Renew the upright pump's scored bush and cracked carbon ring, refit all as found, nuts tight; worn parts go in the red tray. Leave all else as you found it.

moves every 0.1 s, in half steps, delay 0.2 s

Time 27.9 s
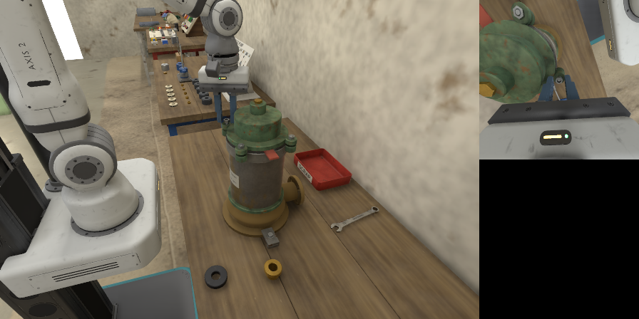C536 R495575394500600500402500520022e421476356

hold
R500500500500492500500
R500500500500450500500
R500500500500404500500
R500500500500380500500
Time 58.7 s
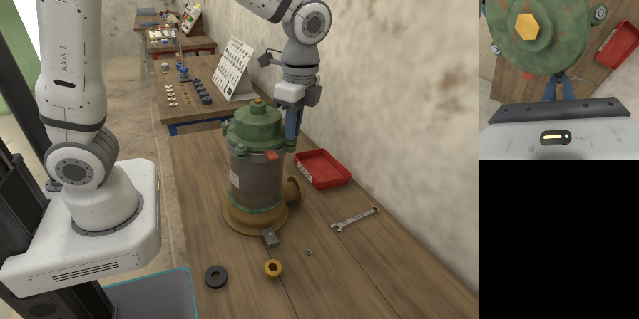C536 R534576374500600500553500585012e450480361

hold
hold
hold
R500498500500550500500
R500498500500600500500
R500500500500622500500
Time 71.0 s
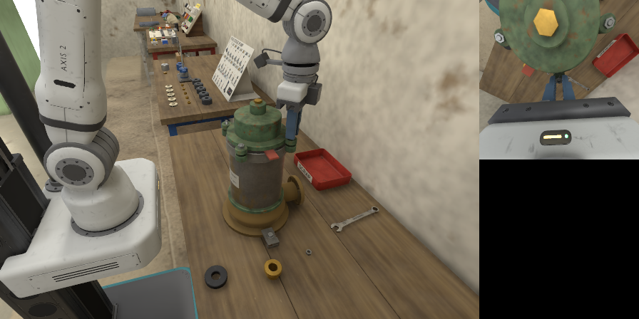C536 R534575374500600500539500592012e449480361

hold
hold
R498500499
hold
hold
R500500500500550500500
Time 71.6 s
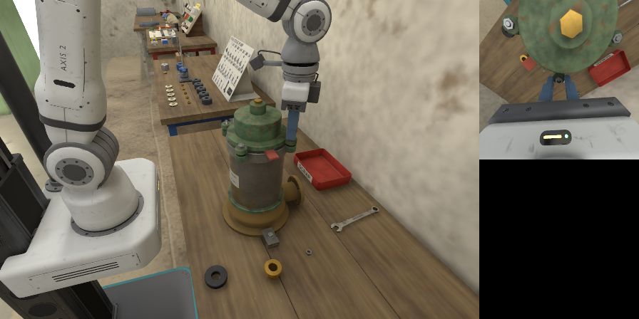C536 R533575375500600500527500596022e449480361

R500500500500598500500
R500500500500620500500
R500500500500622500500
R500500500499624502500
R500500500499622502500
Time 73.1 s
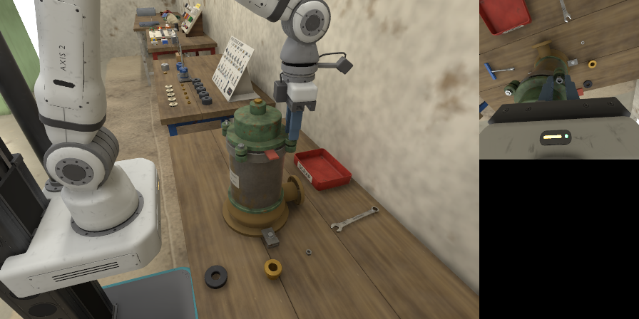C536 R533575375500600500499500400022e449480361

R500498500500622500500
R500498500500622500500
R500500500502622501500
R500500500502622501500
R500500500500622500500
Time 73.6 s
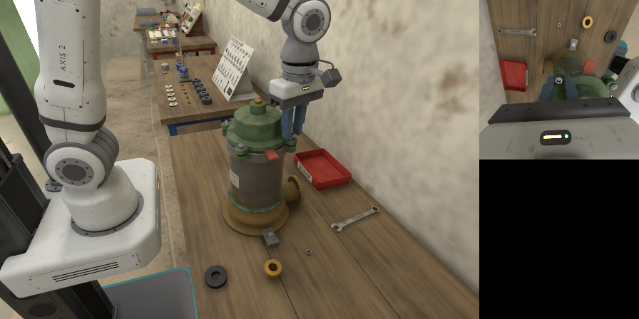C536 R533575375500600500410500456022e449480361

R500498500499622502500
R500500500499624502500
R500500500500616500478
R498500499500574500500
R500498500500528500500
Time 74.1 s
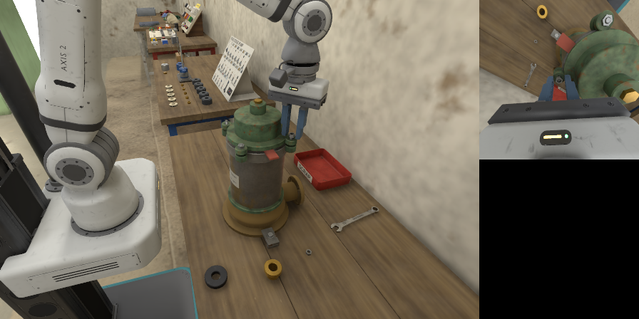C536 R534575374500600500420500561022e449480361

R500500500
hold
hold
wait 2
R500500500500492500500
R500500500500450500500
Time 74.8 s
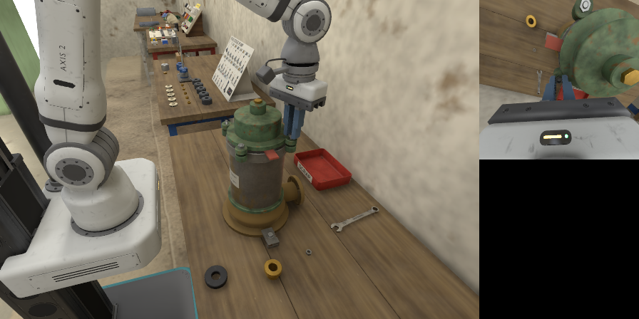C536 R534575374500600500436500576012e449480361

R500500500500404500500
R499500502500382500500
R499500502501378498500
R499500502501376498500
R499500502500374500500
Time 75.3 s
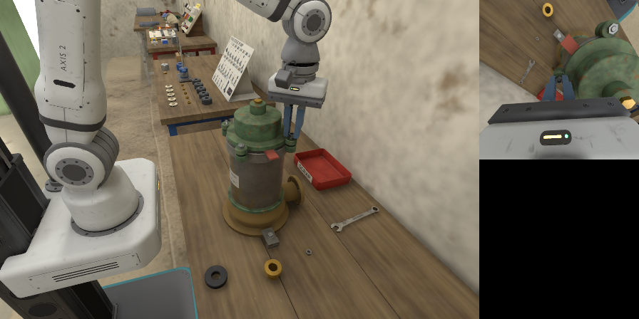C536 R534575374500600500405500530012e449480361

R499500502500376500500
R499500502500376500500
R499500502500376500500
R499500502500376500500
R499500502501376498500
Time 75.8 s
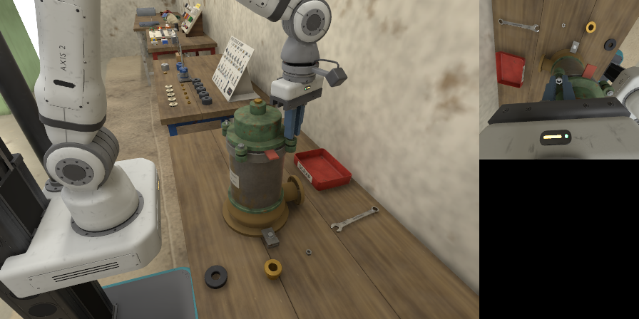C536 R534575374500600500431500427012e449480361

R499500502501376498500
R497500500500376500500
R497500500500376500500
R497500500500376500500
R498500499500376500500
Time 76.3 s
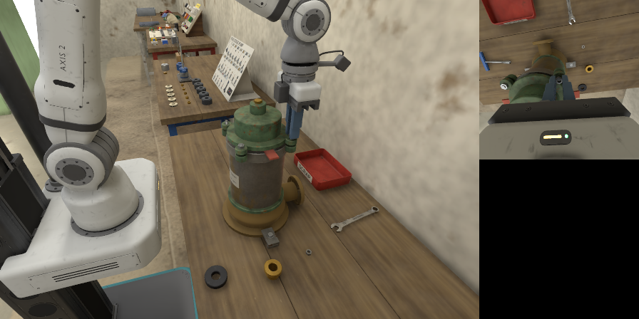C536 R534575375501600500535500407012e449480361

R498500499500374500500
R498500499500374500500
R498500499500376500500
R500500500501376498500
R500500500501376498500
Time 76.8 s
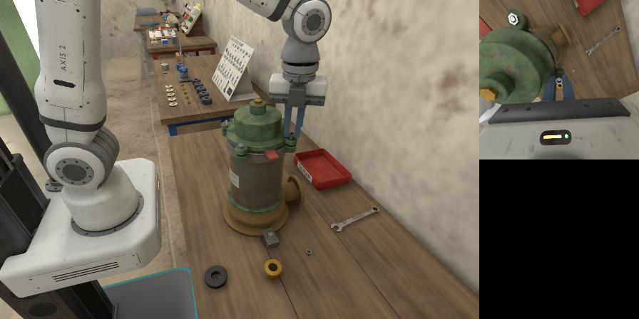C536 R534575375500600500600500492012e449480361

R500500500501376498500
R500500500501376498500
R500500500501384498500
R500498500500426500500
R500494500500470500500
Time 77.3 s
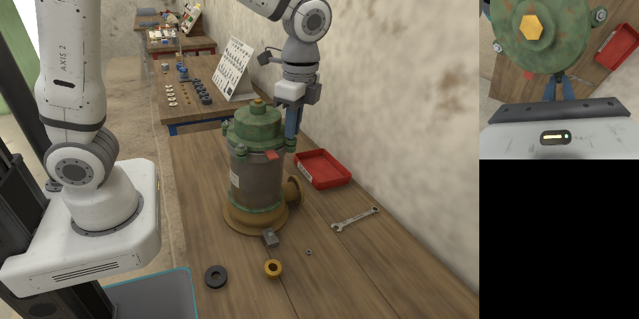C536 R534575375500600500551500586012e449480361

R500492500
R500492500
hold
hold
hold
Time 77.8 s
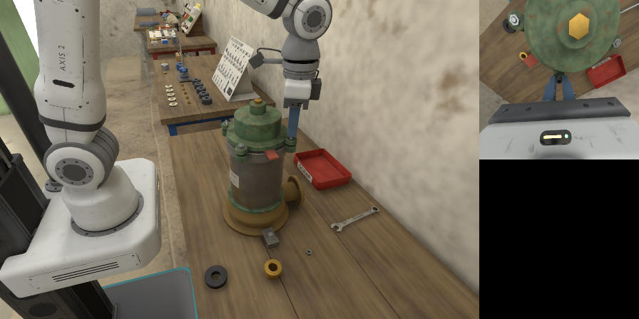C536 R533574375500600500520500598012e449480361

R501482496500510500500
R501468488500524500500
R506478466500544500500
R511502443500562500500
R516532424499586502500
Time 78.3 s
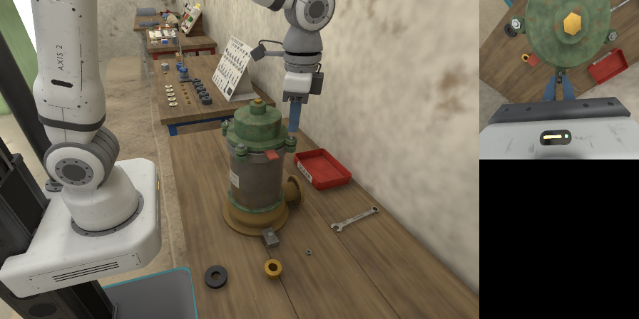C536 R534569373500600500531500595012e448479361

R516556414499602502500
R515574415497610500500
R512584421497612500500
R512592431497612500500
R510596437500612500500
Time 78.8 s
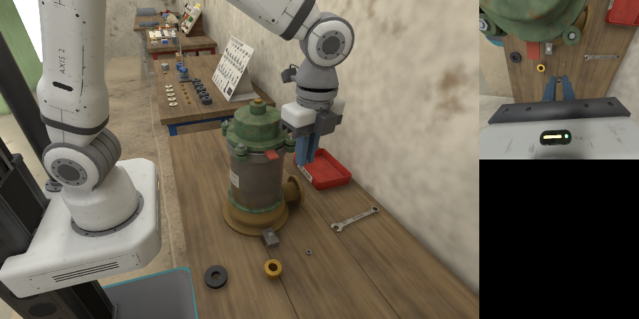C536 R538582353500600500592500540012e454481356

R509600446500612500500
R507604452498612499500
R505608461497612500500
R506608466499612502500
R503610472500612500500
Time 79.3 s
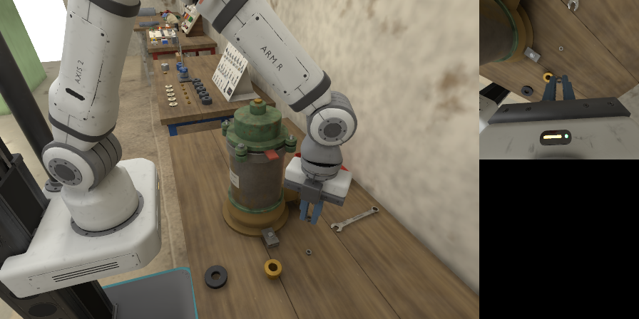C536 R540608338500600500582500443012e469488350

R503610480500610500500
R501600488500600500500
R500584493500584500500
R500562497498558499500
R498544499498532499500
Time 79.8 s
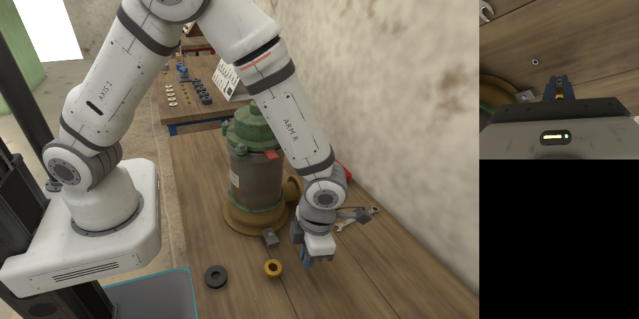C536 R541636332500600500501500400012e487501343

R499532502500514500500
R500524500500504500512
R500514500
hold
hold
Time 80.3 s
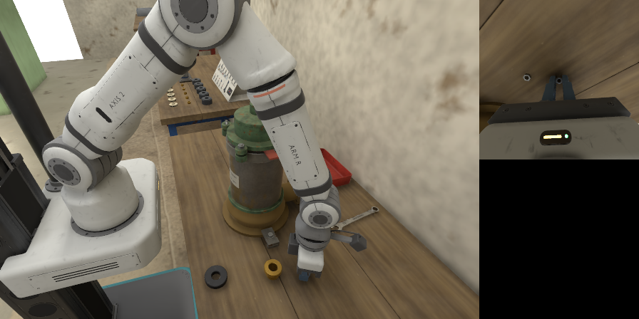C536 R541647332500600500479500402017e494508342

hold
hold
R500480500
R498456499
R491426498
R483406499
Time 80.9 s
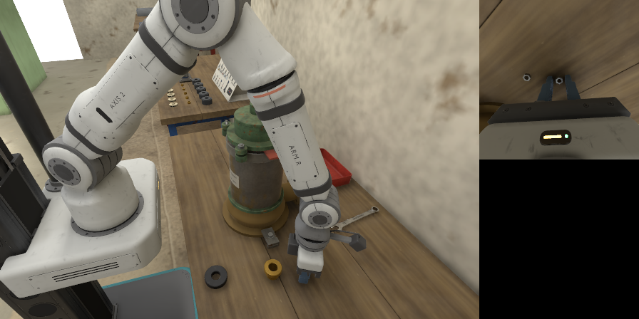C536 R541646332500600500480500402024e494508342

R474396501500508500500
R463394502502522501500
R458396506502556501500
R453396509502590501500
R449400517499608502500
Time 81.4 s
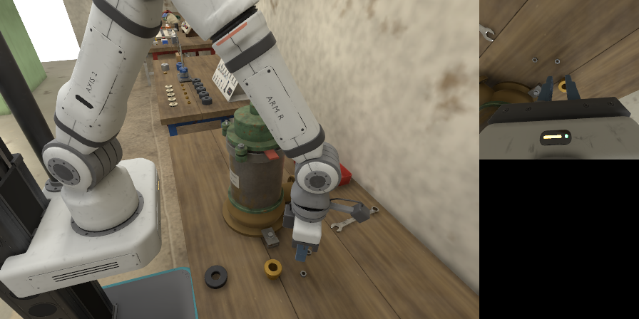C536 R536622332500600500473500404024e477493345

R449402521499614502500
R447406530502614501500
R448406535502614501500
R449410544500614503500
R450414552500614503500
